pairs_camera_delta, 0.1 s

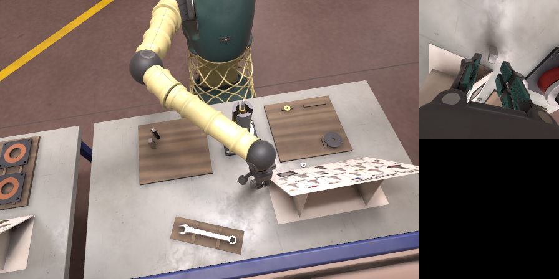R 183 141 935, 17 42 89, -31 -84 45, 42. Base. Camera 993, -6 -45 -89

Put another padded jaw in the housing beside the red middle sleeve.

position x=+0 y=+3 z=+5 rotation rx=+0.0 ry=+0.0 rz=+0.0 | base forward=+0 left=+0 turn_left=+0.0
